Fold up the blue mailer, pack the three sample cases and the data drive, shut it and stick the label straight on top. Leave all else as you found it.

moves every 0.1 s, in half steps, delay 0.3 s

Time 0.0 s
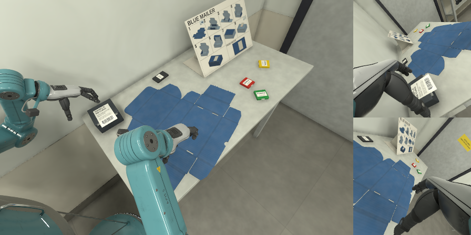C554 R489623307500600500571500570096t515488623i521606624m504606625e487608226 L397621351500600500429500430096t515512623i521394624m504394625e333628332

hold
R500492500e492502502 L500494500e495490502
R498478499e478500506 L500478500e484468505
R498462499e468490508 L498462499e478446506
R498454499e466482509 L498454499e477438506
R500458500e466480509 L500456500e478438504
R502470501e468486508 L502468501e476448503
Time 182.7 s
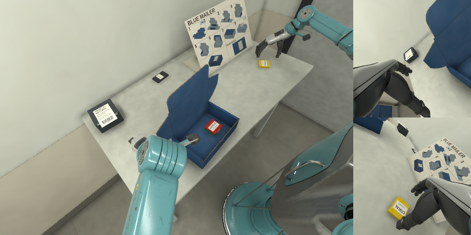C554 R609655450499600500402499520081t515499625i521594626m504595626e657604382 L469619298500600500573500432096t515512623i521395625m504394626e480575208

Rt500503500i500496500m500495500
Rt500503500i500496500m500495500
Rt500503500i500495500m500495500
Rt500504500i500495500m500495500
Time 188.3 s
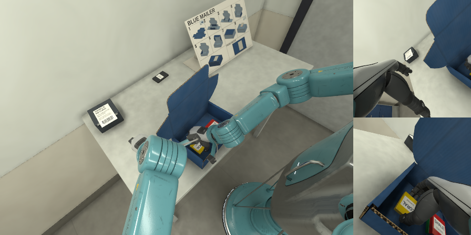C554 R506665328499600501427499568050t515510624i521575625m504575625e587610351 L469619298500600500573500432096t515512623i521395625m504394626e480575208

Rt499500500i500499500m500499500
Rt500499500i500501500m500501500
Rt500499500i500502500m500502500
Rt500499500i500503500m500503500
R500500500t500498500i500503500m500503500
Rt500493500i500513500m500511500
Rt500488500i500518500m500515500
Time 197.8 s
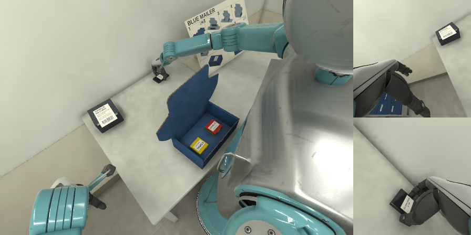C554 R460665440500600501430500571051t515510624i521577626m504577625e547598410 L425619272500600500592500460096t515512623i521395625m504394626e466575191

R500468500
Ri499485497
hold
R500500500
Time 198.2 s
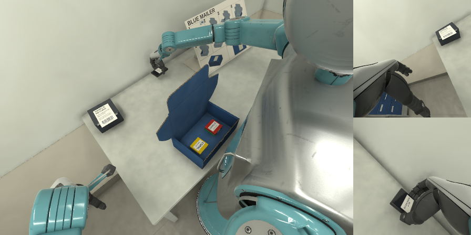C554 R460653440500600501430499571048t515513624i521576625m504577625e550594413 L425619272500600500592500460096t515512623i521395625m504394626e466575191

R504494497
R520460488e526478519
R539426474e549464531
R559420462
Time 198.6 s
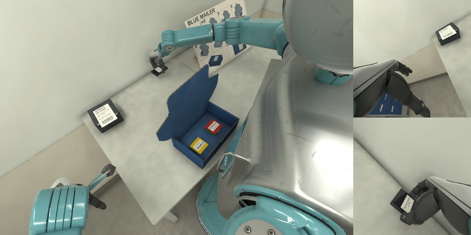C554 R460652440500600501430499571048t515513624i521576625m504576625e550593414 L425619272500600500592500460096t515512623i521395625m504394626e466575191

R570430454
R568446455
R557460462
R535480478
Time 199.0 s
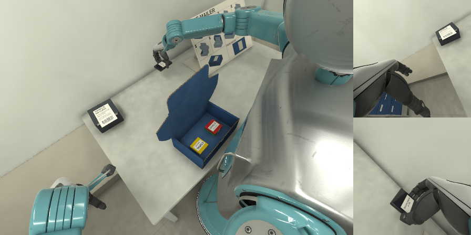C554 R470638434499600501430499571048t515513624i521576625m504576625e559588419 L425619272500600500592500460096t515512623i521395625m504394626e466575191

hold
hold
hold
R500498500 B499500500
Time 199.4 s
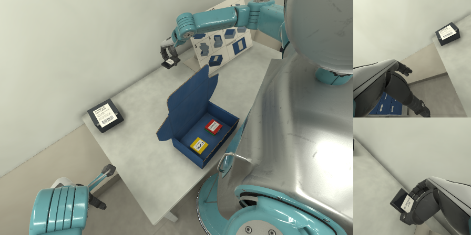C554 R480631427499600501430499571048t515513624i521576625m504576625e570584422 L425619272500600500592500460096t515512623i521395625m504394626e466575191

B494500497
B483501492
B471503486
B461504482
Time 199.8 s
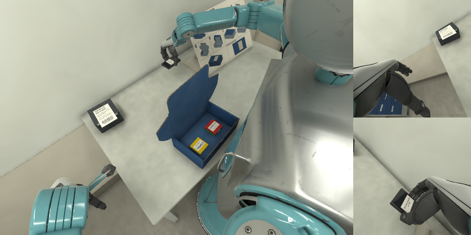C554 R480631427500600501430499571048t515513624i521576625m504576625e570584422 L425619272500600500592500460096t515512623i521395625m504394626e466575191

B452504478
B445505474
B441506471
B438506470
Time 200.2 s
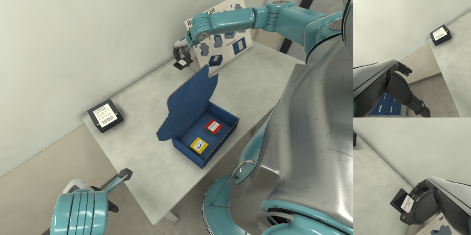C554 R498631423500600501433499574048t515513624i521576625m504576625e585584415 L436619270500600500590500456096t515512623i521395625m504394626e472575188

B437506470
B439506471
B444506473
B450505476
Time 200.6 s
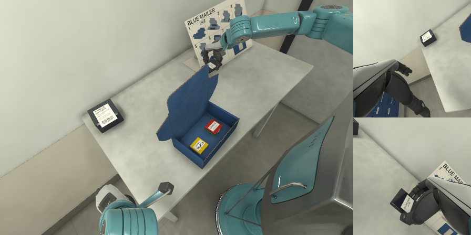C554 R532631412500600501440499580048t515513624i521576625m504576625e617584397 L457619265500600500585500448096t515512623i521395625m504394626e485575181

B458504480
B468503485
B479502490
B490501495
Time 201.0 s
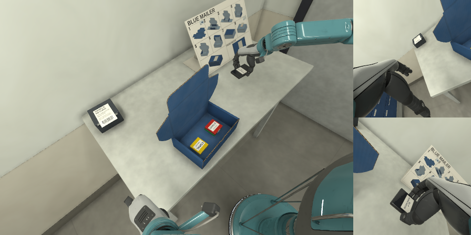C554 R562631399500600501447499585048t515513624i521576625m504576625e647584377 L476619259499600500581500441096t515512623i521395625m504394626e497575173

hold
hold
hold
hold
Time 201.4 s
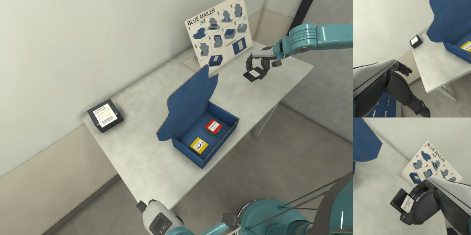C554 R572631394500600501449499586048t515513624i521576625m504576625e658584368 L481619257499600500579500439096t515512623i521395625m504394626e501575169

hold
hold
R472488464500496500500
R446476428500492500500
